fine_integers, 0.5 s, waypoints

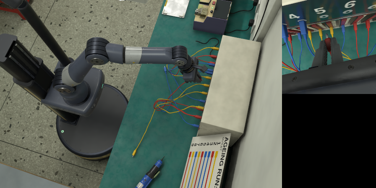R 705 169 985, 42 4 -91, 11 -99 0, 11. Base. Camera 749 -410 2248, -21 32 -92, 95 30 -11
70483,16907,98476,-30421,-1687,-6774,1081,0,0,0

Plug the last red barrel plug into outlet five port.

72717,17210,98536,-30696,21,-7172,0,-7,-1,-1
